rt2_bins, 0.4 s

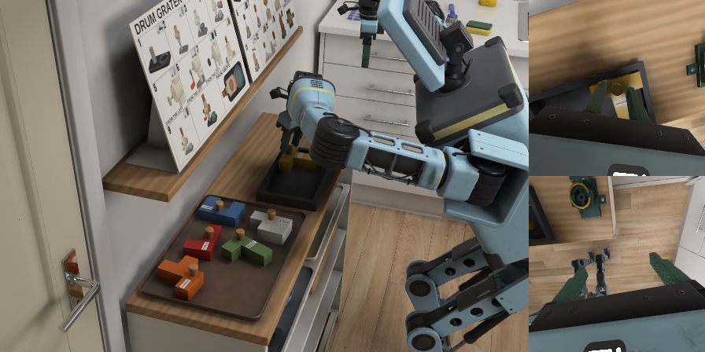R 359 -341 236, 0 0 -100, 0 -100 0, 110. L 545 -52 70, 21 -15 -97, -60 -80 -1, 36. Base. Camera 340 1582 1010, 14 -83 -54, -98 -17 1

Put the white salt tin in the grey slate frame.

0 128 128 128 128 128 128 0 125 188 145 133 135 128 172 128 128 128
